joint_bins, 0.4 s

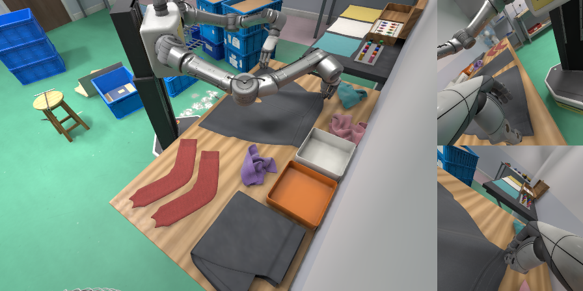R joints 63 55 -44 68 89 -65 -24, 797 -367 871, 0 0 -100, 74 68 0, 0, tips 19 50 131, 23 65 137, 6 60 136, -11 53 131. L joints 60 29 -40 93 98 -93 -53, 590 11 848, -2 -2 -100, 52 85 -3, 68, tips 12 -9 134, 25 -93 136, 7 -94 136, -11 -94 132. Torso joints 602. Base. Camera 262 -1200 1601, 0 63 -78, 99 -8 -7

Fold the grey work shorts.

128 128 128 128 128 128 128 0 128 128 128 128 128 128 128 128 128 128 128 128 132 122 124 114 134 116 99 169 128 128 128 128 128 128 128 128 128 128 128 128 128 128 128 128
